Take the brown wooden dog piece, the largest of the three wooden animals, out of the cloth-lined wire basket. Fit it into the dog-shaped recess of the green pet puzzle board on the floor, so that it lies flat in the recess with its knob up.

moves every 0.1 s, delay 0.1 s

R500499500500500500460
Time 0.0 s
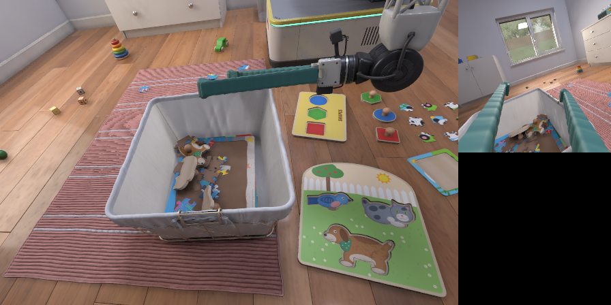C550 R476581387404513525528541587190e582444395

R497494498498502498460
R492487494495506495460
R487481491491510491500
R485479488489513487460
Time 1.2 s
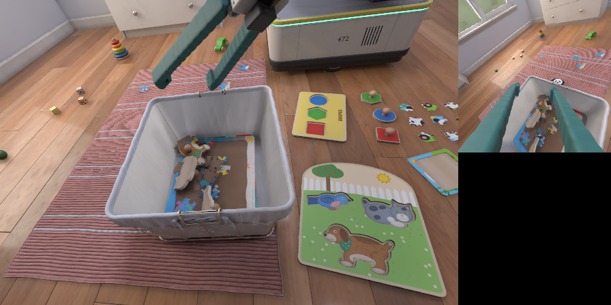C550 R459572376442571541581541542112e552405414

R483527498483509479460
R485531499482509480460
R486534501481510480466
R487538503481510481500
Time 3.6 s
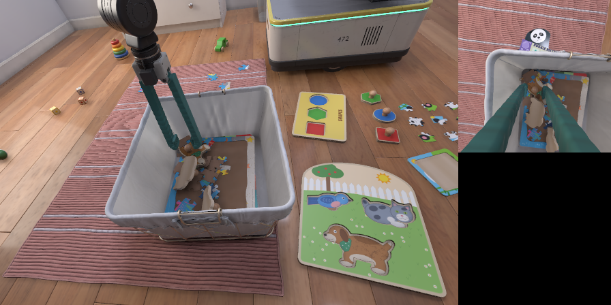C550 R440636379500600501600500494055e492428439

R500512499499500500460
R500508500499500500460
R500504500
hold
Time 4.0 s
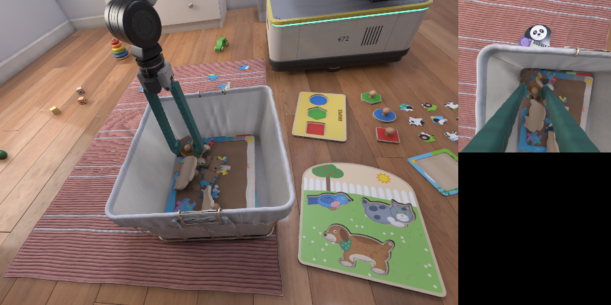C550 R440641379500600500600500494052e491433438

R500499500500500500460
R500499500500500500460
hold
hold
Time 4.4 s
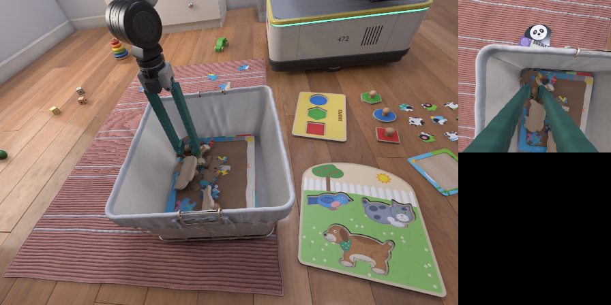C550 R440641379500600500600500494026e490433438

hold
hold
hold
R504499500
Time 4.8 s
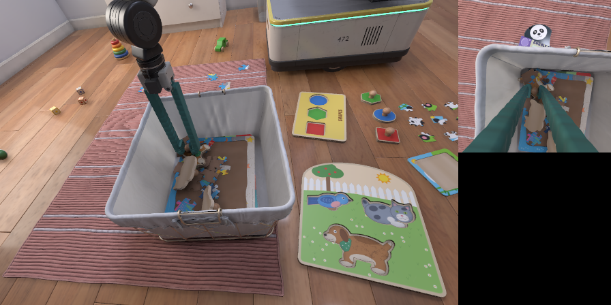C550 R440641379500600500600500494024e491433438

R509498499500498500500
R515497498500496500500
R519497497499495499500
R520497497499495498500
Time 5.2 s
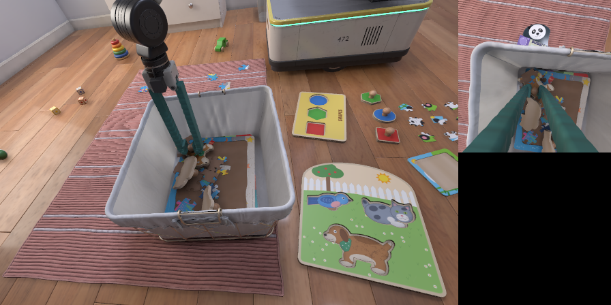C550 R445640378500600500600500497024e492431437

R518495498498495496500
R511493500495497492500
R504492502493498488500
R498490503491499485500
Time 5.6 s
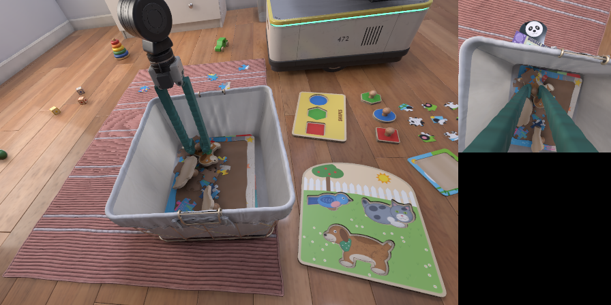C550 R451639378506600495600494503024e493428437

R495490504490500484500
R494490503490500486500
R495493502492500489500
R498495500495500494500
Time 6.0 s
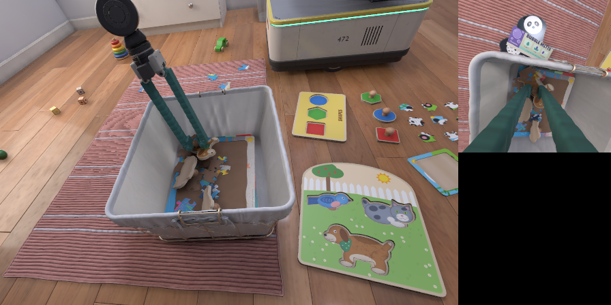C550 R449635379523596484597478506024e480430449

R501498499
R506499496
R509498494
R512498493
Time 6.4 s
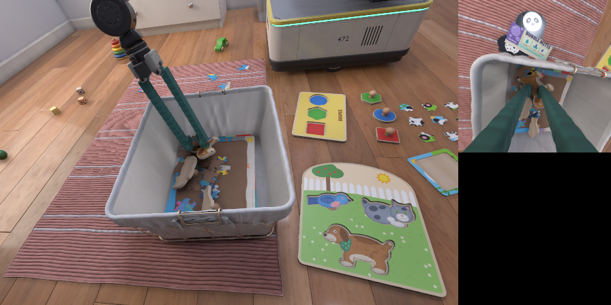C550 R450634378528594479596473507024e477432452

R512497493
R507498495
R502498498
hold
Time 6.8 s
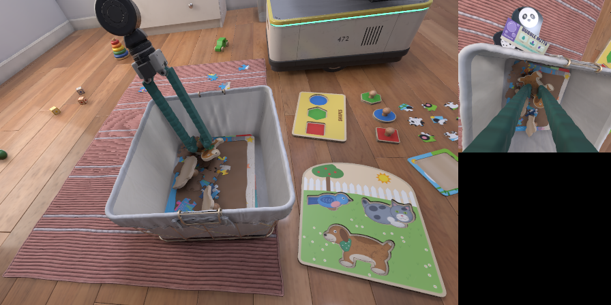C550 R454634375527594480596474507024e480430449

hold
R502490499
R504480497
R507468495502502501500
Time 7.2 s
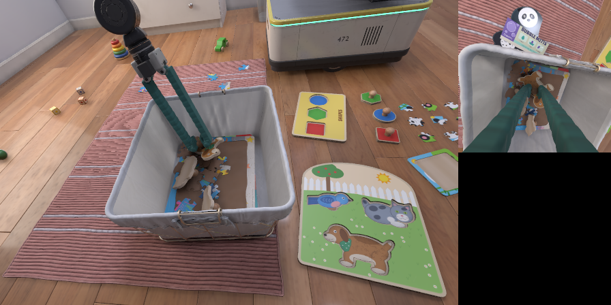C550 R455631375528594479596473507024e480429449

R511461493504504502500
R517452488506507503500
R522448486508510504500
R528449482510514504500
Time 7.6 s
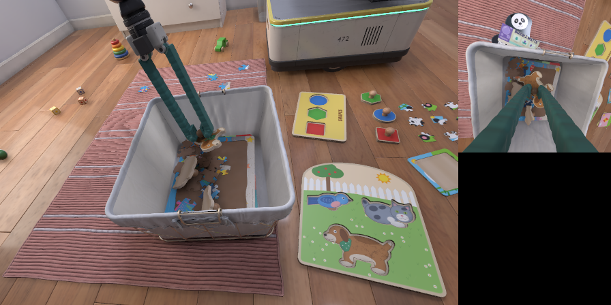C550 R460614371523596482597477497024e488414448

R532451479510518504500
R534456476510520504500
R536461475509521504500
R537468475508521504500
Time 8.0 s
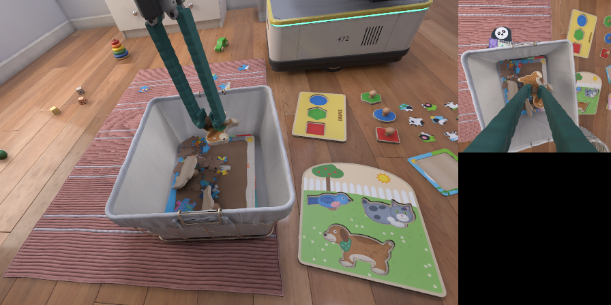C550 R473595361513599491594485469024e508397442

R537471475507522504500
R540474473506523505500
R543477471506525505500
R546481469505525504500
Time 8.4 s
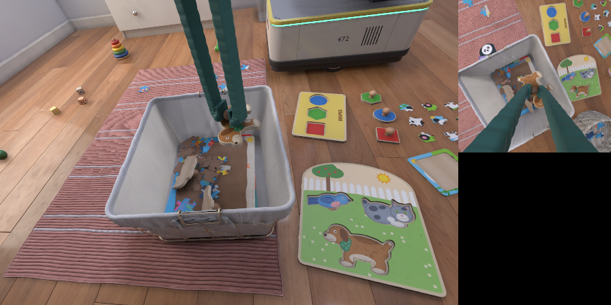C550 R489583350504600498580495440024e526389434

R548484467504526503500
R549488467502526502500
R550493466500526501500
R551498466499526500500
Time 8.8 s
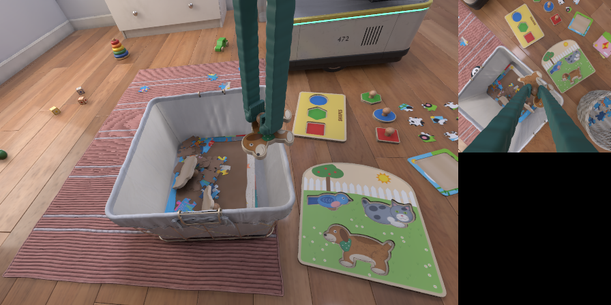C550 R508577335500600504552504415024e544391425

R551502466499527499500
R551507466499527499500
R550512466498526499500
R548519467498526499500
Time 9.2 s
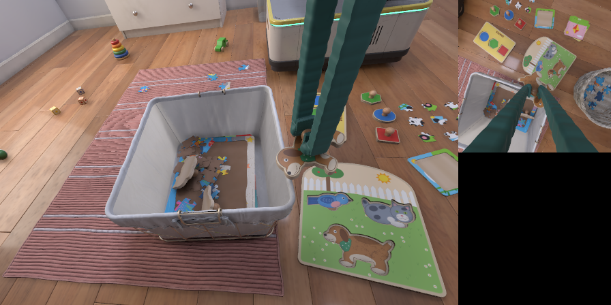C550 R529579320500600504516504401024e556397417

R546523468498526499500
R544530470498526499500
R541536472498526499500
R537541475498526499500
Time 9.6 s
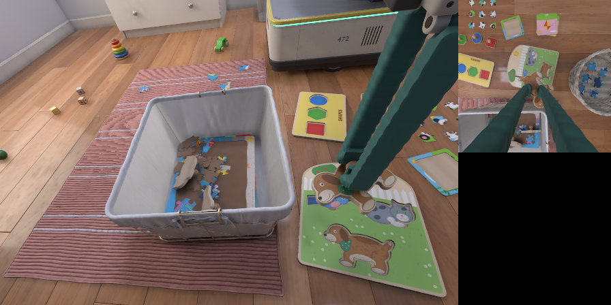C550 R547590306502600504478504402024e567410408

R532547478498526499500
R527551481497526500500
R522553484497526500500
R517552488497525500500
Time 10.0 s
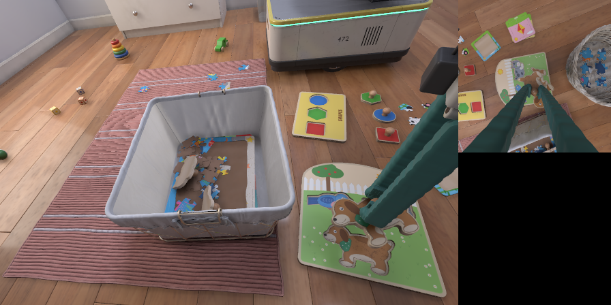C550 R560611297503600503444504417024e574429400

R512550492498524500500
R508545495498521500500
R504539497498518500500
R502532498497516500500
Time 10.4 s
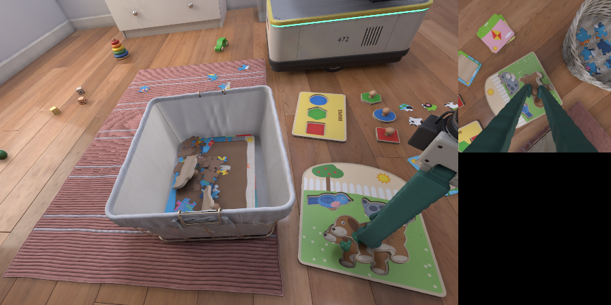C550 R565632293503600502420504440024e577446395

R501526500498513500500
R500518500498510500500
R500512501499506500500
R500506501499503500500
